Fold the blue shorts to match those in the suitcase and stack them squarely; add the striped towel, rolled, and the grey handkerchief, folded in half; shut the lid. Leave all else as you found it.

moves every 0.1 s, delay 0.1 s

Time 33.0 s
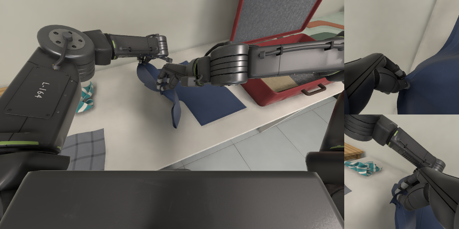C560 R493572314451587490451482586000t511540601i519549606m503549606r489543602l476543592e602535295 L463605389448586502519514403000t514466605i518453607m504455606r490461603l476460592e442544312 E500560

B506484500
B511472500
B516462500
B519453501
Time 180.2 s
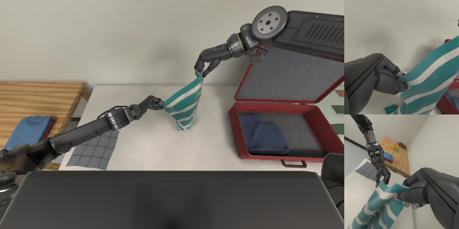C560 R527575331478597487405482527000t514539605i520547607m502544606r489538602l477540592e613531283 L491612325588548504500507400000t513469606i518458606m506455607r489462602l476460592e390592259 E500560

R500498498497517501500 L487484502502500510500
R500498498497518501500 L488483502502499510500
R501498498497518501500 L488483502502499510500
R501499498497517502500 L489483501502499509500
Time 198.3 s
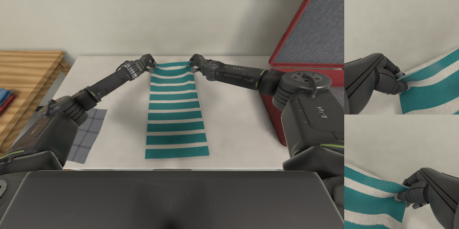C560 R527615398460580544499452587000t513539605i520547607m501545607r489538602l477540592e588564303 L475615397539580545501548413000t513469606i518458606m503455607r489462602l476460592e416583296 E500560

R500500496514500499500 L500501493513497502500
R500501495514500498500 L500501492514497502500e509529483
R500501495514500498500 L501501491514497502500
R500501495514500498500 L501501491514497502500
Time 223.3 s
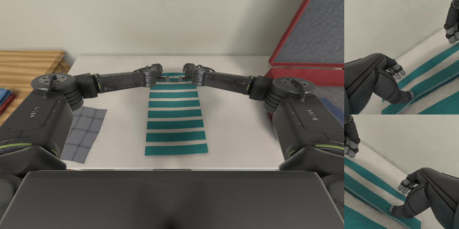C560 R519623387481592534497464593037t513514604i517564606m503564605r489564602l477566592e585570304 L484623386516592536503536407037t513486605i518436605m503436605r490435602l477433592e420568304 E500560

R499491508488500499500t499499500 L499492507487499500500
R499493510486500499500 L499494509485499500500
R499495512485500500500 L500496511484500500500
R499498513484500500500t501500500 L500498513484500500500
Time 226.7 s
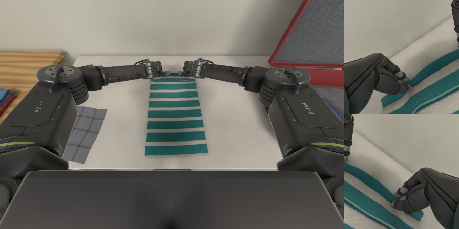C560 R519625392482595527496472596004t513525605i518542605m503541606r489539602l476540592e579565307 L484625391516595528504528404002t513470606i518455606m503457607r489460603l477459592e425564308 E500560

R500500499506500501500 L501500498m501508496
hold
Rm500493497
R500500500501500500500
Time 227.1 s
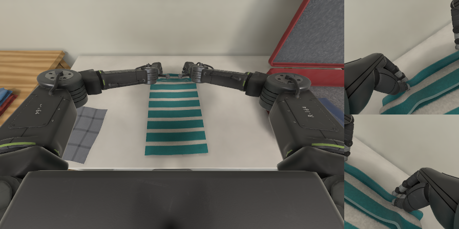C560 R519625391481592534496465594002t515528605i523542605m504543606r489539602l476540592e581568306 L484625390516592536504536407000t512469605i516455606m503457606r489461603l477460592e424566307 E500560

hold
hold
hold
R500498499502500500500t501523491 L500498499501500500500
R500496498503500500500 L500496498503500500500
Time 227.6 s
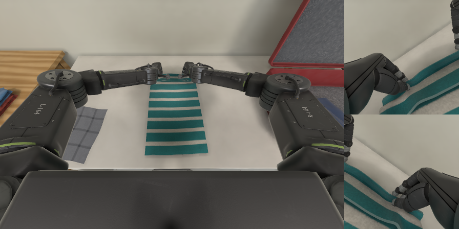C560 R519625391481592535496464593002t514528605i523542605m503543606r489539602l476540592e581568306 L484625390516592536504536407000t512469605i516455606m503457606r489461603l477460592e424566307 E500560

R501493497504500500500 L500493496504500500500
R501491496506500500500 L499491495506500500500
R501490494507500500500 L499490493507500500500
R500491492509500501500 L500491491508500501500
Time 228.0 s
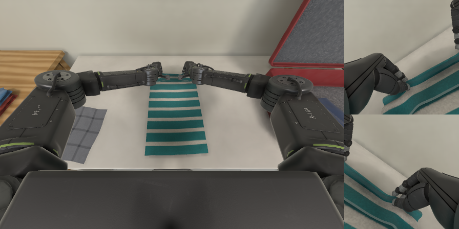C560 R519623391481590539496460592002t514528605i523542605m503543606r489539602l476540592e582569305 L484623389516590540504540408000t512469605i516455606m503457606r490462603l477460592e423566306 E500560

R500492490510500501500e508507494 L500493489509500501500
R500494488510500501500 L500494488510500500500
R500495486510500500500 L500495487511500500500
R500497485511500500500 L500497486511500500500
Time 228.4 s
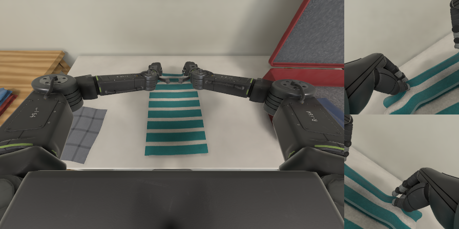C560 R519621388481586548497451587002t514528605i523542605m503543607r489539602l476540592e585571303 L484620386515586549503549413000t513469605i516455606m503457606r490462603l477460592e420568304 E500560

R500498486511500500500 L500499486511500500500
R500500486510500501500 L500500486510500500500
R500502487509500501500 L500502487509500500500
R500503487509500501500 L500503487509500500500e498509496
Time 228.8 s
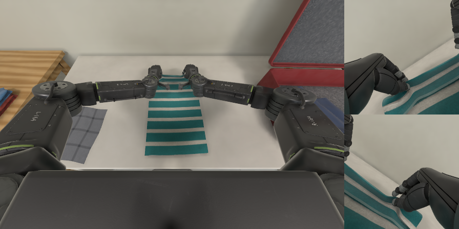C560 R519620384481580557497441581002t514529605i523542605m503544607r489539602l476540592e588575300 L484620383515580558503559419000t513469605i516455606m503457607r490462603l477460592e417572302 E500560

R500505488509500500500 L500504488509500500500
R500505489508500500500 L500505489508500500500
R500504491506500500500t501522492 L500504491506500500500
R500504493505500500500 L500504493504500500500
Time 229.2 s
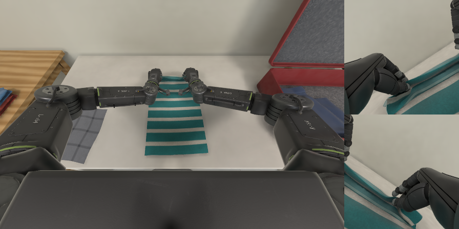C560 R519621381480574564497434575002t514529605i523542605m503544607r489539602l476540592e590579297 L484621379515574566503566425000t513468605i516454606m503457607r490462603l477460592e417575300 E500560

R500502495 L500502495503500500500
R500501497
hold
hold
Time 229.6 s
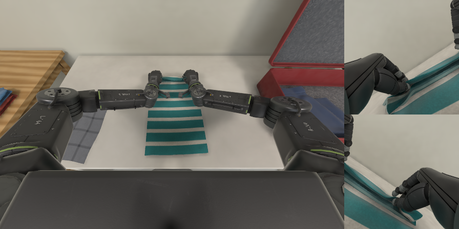C560 R519622380480572567497432573002t514529605i523542605m503544607r489539602l476540592e590581296 L484622378515572568503568427000t513468605i516454606m503457607r490462603l477460592e416577300 E500560

hold
R500497498498500500500t500518494i494491497m501496497r500502501l499503501 L500497498498500500500t502481493i501511496m500505497r499497500l498498501
R500494496495500500500t499502499i495505501m500509500r499512502l497514503 L500494495495500500500t500499499i502496501m500491500r499487502l496486503
R500492491492499500500t499483500i497521501m500522500r498529502l497527501 L500493491492500500500t500519500i501480500m500478500r498469502l498474502
R499492488489499500500t500476499i499528500m500523499r500528500l502526499 L500492488490500500500t499527499i500471499m500475499r499469500l502471499
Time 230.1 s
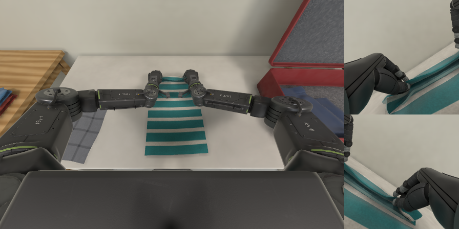C560 R519621379480573565497433574004t513529605i520543606m503547607r488543603l475545594e590581296 L485621378515573566503567426002t513468605i518453607m503454607r489457603l475455594e416576299 E500560

R499492487487500500500t500478499i499526498r501520498l504520497e507480505 L500492488488500500500t500525499i500478498m500483499r501482498l502481497
R500492490486500500500m500511498r502510498e505479506 L499491490486500500500t500513499m500489499r502492497l502492498
R502490494485500499500t500496500m500506499l501508498 L497490494485500500500l501494498
R503488497484500499500 L497488496484500499500t500501500r501497499
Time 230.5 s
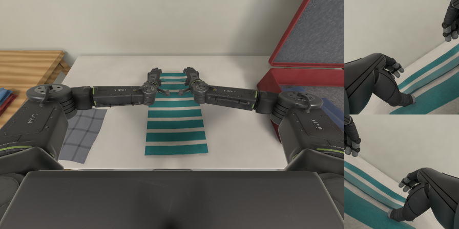C560 R519620376480581555497443582053t513506604i518572605m503570605r489572603l477572593e593576297 L484620374515581557503557418053t513494605i518427605m503430606r489428603l476430593e413572300 E500560

R505488499483500499500 L495488498483500499500
R505489500483500500500 L495489499483500499500e497477505
R506491501483500500500 L494490501483501500500e499475506
R506492502483500499500 L494492503483500500500
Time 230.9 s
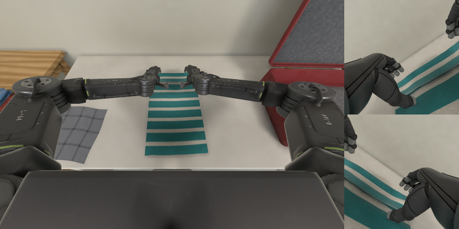C560 R521617375481590540497459591057t513505605i518574605m503574605r489574602l477576591e594568299 L483617373516590541504541409056t513495605i518426605m503426606r490426602l478427592e412566301 E500560

R506493504483500499500 L494493504483500500500
R505494505483499499500 L495494505483500499500
R505495507483499500500 L494495507484500499500
R505495509484500500500 L494495509484500499500
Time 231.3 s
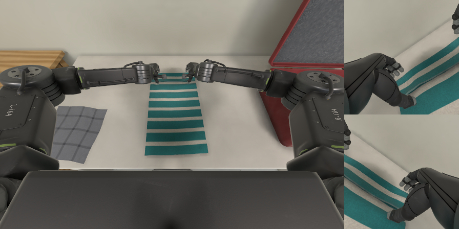C560 R523615376482596522496477597057t513505605i518574605m503574605r489574602l477576591e593561301 L481615374516596524504523403056t513495605i518426605m503426606r490425602l478427592e412559302 E500560

R506495511484500499500e485482511 L494495510484500499500
R506496511484500499500e483485511 L494496511484500500500
R506497512485500499500e483488510 L494497511485500500500
R505497511486500500500e482492509 L494498511486500500500e515493508
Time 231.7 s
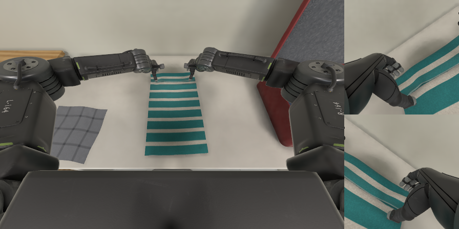C560 R524614378482598504496495600057t513505605i518574605m503574605r489574602l477576591e589556304 L479614377517598506504505400056t513495605i518426605m503426606r490425602l478427592e414555304 E500560

R504498509489500500500 L496497509489500499500e513495506
R503497507492500500500 L497497506492500499500
L499498503
L499499501
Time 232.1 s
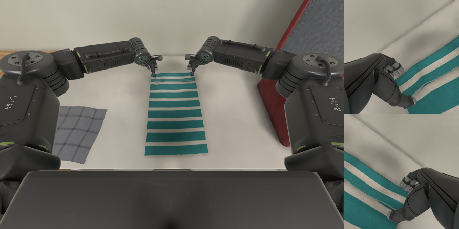C560 R526614381483598491496508600057t513505605i518574605m503574605r489574602l477576591e585554306 L478614379518598492504492400056t513495605i518426605m503426606r490425602l478427592e418553306 E500560

L500499500499500500500
hold
hold
R500499499
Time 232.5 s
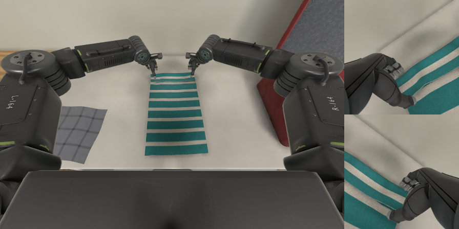C560 R526614382483598489496510599057t513505605i518574605m503574605r489574602l477576591e584554307 L478614380518598490504490401056t513495605i518426605m503426606r490425602l478427592e419553306 E500560

B501500500
B507500500
B517500500
B524499500
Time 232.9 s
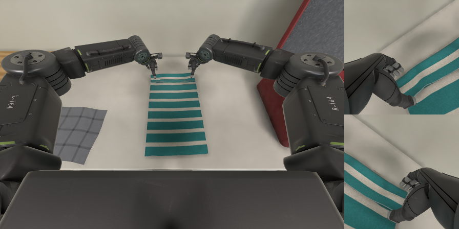C560 R526613382483598490496510599057t513505605i518574605m503574605r489574602l477576591e584554307 L478613381518598491504490401056t513495605i518426605m503426606r490425602l478427592e419553307 E500560

B521499500
B511500500
hold
hold
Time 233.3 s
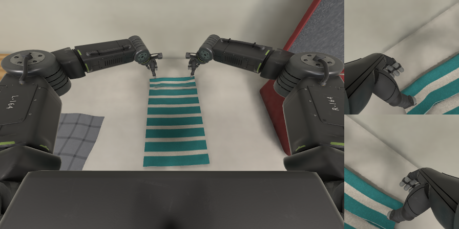C561 R526615381483598489496511599057t513505605i518574605m503574605r489574602l477576591e584554305 L478614379518598490504489401056t513495605i518426605m503426606r490425602l478427592e419553304 E500560

R500498497500500500500 L499498497
hold
hold
hold
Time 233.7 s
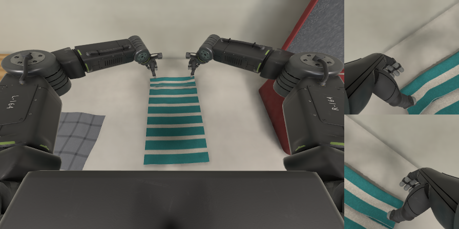C560 R526614382483598489496511599057t513505605i518574605m503574605r489574602l477576591e584554307 L478614380518598490504489401056t513495605i518426605m503426606r490425602l478427592e419553306 E500560

hold
R499499494502500500500t500502500i500497500m500497500r500498500l500497500 L501499494502500500500t500497500i500503500m500503500r500503500l499500499
R497500491503500500500t500508500i500491500m500492500r500492500l500492500 L502500491503500500500t500492500i500509500m500509500r500509500l499505499
R495502486505500500500t500511500i500487500m500488500r500488500l500488500 L503502486505500500500t500488500i500512500m500512500r500512500l499508499
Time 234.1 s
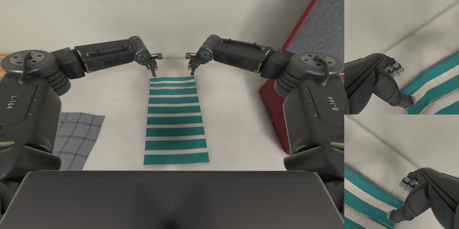C560 R526614381483598490496510599054t513506605i518572605m503572605r489573602l477573592e584554307 L478614379518598491504490401053t513494605i518428605m503428606r490427602l477429593e419553306 E500560

R494503482507500500500t500511500i500488500m500488500r500488500l499489500 L504503482507500500500t500489500i500512500m500513500r500512500l500507499
R494505480509500500500t500510500i500490500m500489500r500489500 L505505480508500500500t500490500i500510500m500506500r500511500l500508499
R494506480509500500500t500508500i500495500m500495500r500494500l500495500 L504506480509500500500t500497500i500505500m500506500r500505500l500505500
R495507481509500500500t500504500i500496500m500497500r500497500l500496500 L504508481509500500500t500497500i500503500r500503500l500505500
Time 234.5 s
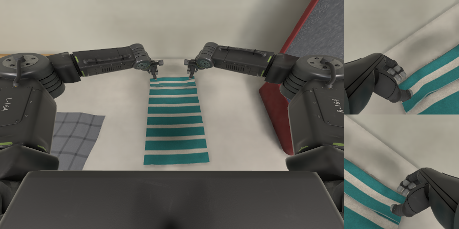C560 R524615377483599498496502600026t513519605i518558605m503557605r489558602l476561592e588554305 L479615375517598499504498400026t513481605i518443605m503441606r490442602l477439592e415554305 E500560

R496508482509499501500t500501499i500499500 L503509483509499500500t500499500m500501500
R497510483509499501500t500506498i500496499m500497499l500499500 L503510484509499500500t500493499i500504499m500502499
R498511484509499501500t500503499i500499500m500499500e509510494 L502510484510500500500t500498500i500501500m500501500e494509495
R499512486510500501500t501509498i500496499m500499499 L501512485510500500500t500496499i500502499m500502499
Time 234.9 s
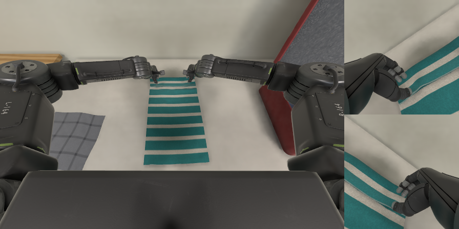C560 R523618372483598508495491600018t513524604i518554605m503555605r489556602l477557592e592557303 L480618370517598509505508400019t513477604i518446605m503444605r490444602l477442592e412557303 E500560

R500514487510500501500t501513496i499494498m500497499 L501514486511500501500t500501500i500499500m501500500
R499514490509500501500t500497501i500502500m500501500 L500515490509500500500
R500514493508500500500i500504501m500502501 L501514493508500500500t500501500m500499500
R500511496t499491503 L500512496
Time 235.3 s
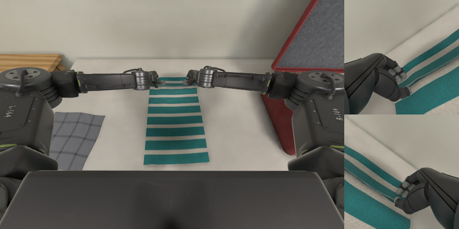C560 R523622368482597518496481598011t513530603i517552604m503554604r489556602l477557592e595561300 L480622366516597520505519402019t513477604i518446605m504445605r490444602l477443592e410560301 E500560

R500509498503500500500 L500509498503500500500
hold
hold
hold
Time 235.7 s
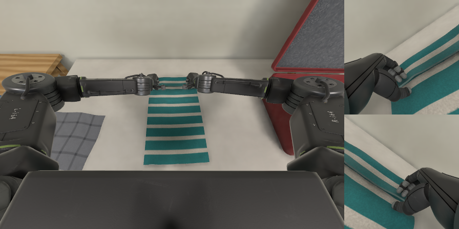C560 R523625368482596521496478597019t513523605i518555605m503555605r489556602l477557592e595565299 L480625366516596523505522403019t513477604i518445605m503445605r490444602l477443592e410564300 E500560

hold
R499501500499500500500t500497500i500503500m500502500r500502500l500503500 L500501500499500500500t500504500i500496500m500496500r500497500l500496500
R499502501497500500500t500492500i500509500m500508500r500508500l500508500 L500502501497501500500t500509500i500490500m500491500r500491500l500491500
R499502503496500500500t500487500i500514500m500513500r500513500l500512500 L500502503496501500500t500514500i500485500m500486500r500488500l500486500
R500501504496500500500t500481499i500516500m500516500r500515500l500515499 L500501504495500500500t500518500i500483500m500484500r500486501l500485499
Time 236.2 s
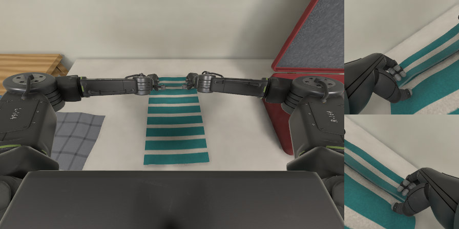C560 R523626368482596520496479598029t513519605i518561605m503561605r489561603l477563592e594565300 L480626367517596521504521402031t513482604i518438605m503438605r490438602l477436592e410564301 E500560

R500500504496500500500t500475499i500517500m500517500r500517500l500515497 L500500504496500500500t500524499i500483500m500483500r500484500l500485497
R500500504496500500500t500472497i500514500m500515500r500515499l500513496 L500500504496500500500t500526498i500487500m500486500r500486500l500489496
R500501504496500500500t500475496i500509500 L500501504496500500500t500523497r500490499
R500501503t499483496 L500501504t499516496
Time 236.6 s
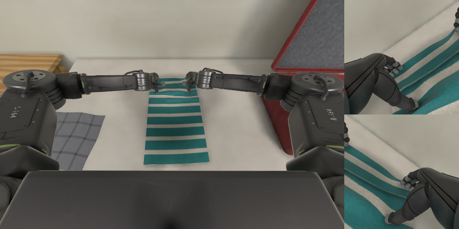C560 R523626370482597515496484599075t514494604i518581605m503581605r489582602l476582589e593564301 L480626368517597516504516401075t514506604i518418605m503418605r490419602l477419589e411562302 E500560

R500501504498500500500r500501500 L500501504498500500500r500498500
R500500503498500500500t499498499 L500500503498500500500t498503499
R500500503498500500500t499502500i500499500m500499500r500499500l500502499 L500500503498500500500t498499500
R500499504t499514504i500495501m500497500r500494500l500498501 L500499504498500500500t499496502
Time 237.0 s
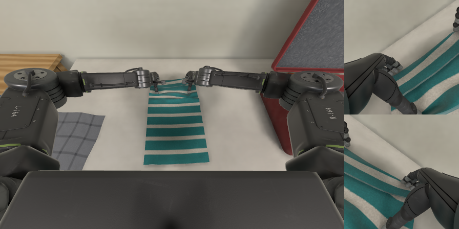C560 R523626371482598512496487599081t513483601i518584605m503583605r489584602l476584588e592563302 L480626369517598513504513401081t513516601i518417605m503416605r490416602l477419589e412562302 E500560

R500499504498500500500t500524506i500489501m500493500r500492500l500493503 L500499504t499493502
R499499504t500519505i500491501r500493500l501492504 L500499504499500500500t500492503
R499500504t500509502i500496500r500495500 L499499504499500500500t500492502
R500501504499500499500t500501500r500496500l500496501 L499500504499500500500t500493502
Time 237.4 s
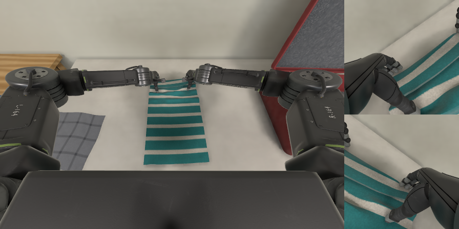C560 R523626373482598510496489599061t513502606i518574606m503577605r489575602l477577591e591562303 L480626371517598511504511401081t512510603i518417605m503416605r490416602l477419589e413561303 E500560

R500501504t500498499i500501499 L500500504499500500500t500494501
R500500504499500500500t499498499i500502499l500498500 L500500504499500500500t500495501
R500500504499500500500r500499500 L500500504
R500500504i500501500m500499500r500498500l500498500 L500499504499500500500
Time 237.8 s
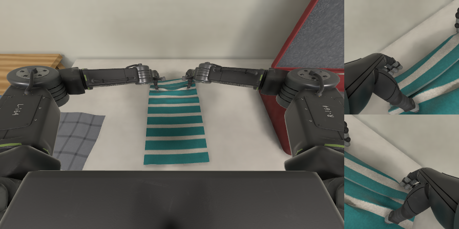C560 R523626374482598508495491599065t513499605i518575605m503576605r489572602l477573592e590562303 L480626372517598510504509401075t513505604i518417605m503416605r490416602l477419589e414561303 E500560

Ri500499500e496495503 L500499503
R500499502i500499500 Le503496502
R500499501500500500500 L500500501
R500500501r500499500 L500500501
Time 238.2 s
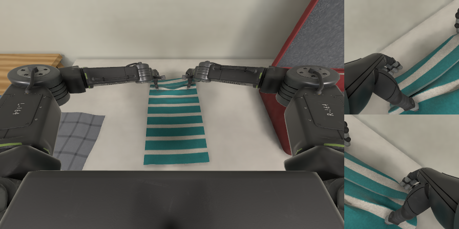C560 R523626375482598508495491600065t513498605i518575605m503575605r489571602l477572592e589561304 L480626373517598509504508400074t513503605i518417605m503416605r490416602l477419589e415560304 E500560

R500500500t500500499 Lt499500500
hold
Rm500499500l500499500
Rt500501500i500499500m500498500r500498500l500498500
Rt500502501i500498500 Lt500500501
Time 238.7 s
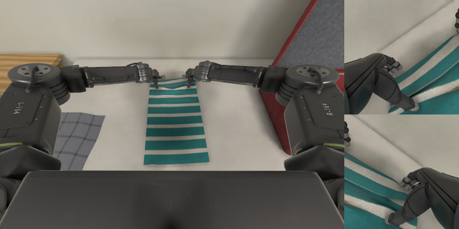C560 R523626375482598507495492600064t513498604i518575605m503575605r489570602l477571592e588560304 L480626374517598509504508400075t512504605i518417605m503416605r490416602l477419589e415560304 E500560

Rm500498500l500499500
Rl500499500 Lt500501500
Rr500499500
R500498499t500506500i500497500m500498500 L500498499t500498499i500506500m500505500r500505500l500505502
R500496499t500512501i500494500m500497500 L500496499t500492499i500512500m500511500r500510500l500511503
